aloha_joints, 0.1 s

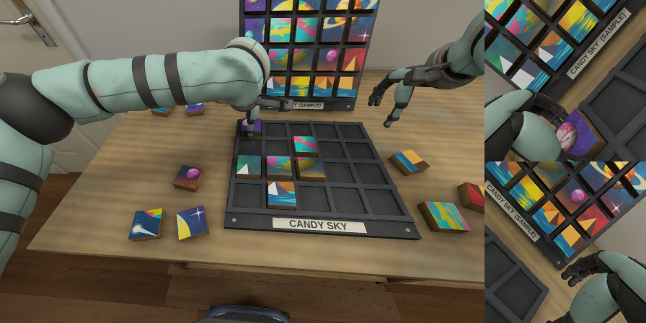R joints 92 82 -50 109 102 -95 79, 604 -269 85, 0 0 -100, 100 0 0, 61, tips 12 2 104, 18 76 106, 3 76 106. L joints 112 44 -74 97 93 -100 110, 613 17 29, -1 0 -100, -100 2 1, 49, tips 14 -6 105, 18 -68 105, 3 -67 105. Torso joints 98. Base. Head 4 32. Camera 258 6 332, 61 6 -79, 7 -100 -3
[1.946, 0.767, -1.289, 1.701, 1.623, -1.748, 1.916, 0.61, 0.014, -0.006, 0.105, 0.018, -0.068, 0.105, 0.003, -0.067, 0.105, 1.601, 1.431, -0.873, 1.901, 1.782, -1.656, 1.375, 0.76, 0.012, 0.002, 0.104, 0.018, 0.076, 0.106, 0.003, 0.076, 0.106, 0.098, 0.000, 0.000, 0.000, 0.076, 0.566]

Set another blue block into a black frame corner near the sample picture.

[1.952, 0.768, -1.286, 1.698, 1.632, -1.751, 1.913, 0.65, 0.014, -0.005, 0.105, 0.018, -0.069, 0.105, 0.003, -0.069, 0.105, 1.601, 1.431, -0.873, 1.902, 1.782, -1.656, 1.376, 0.76, 0.013, 0.002, 0.104, 0.018, 0.076, 0.106, 0.003, 0.076, 0.106, 0.098, 0.000, 0.000, 0.000, 0.074, 0.564]
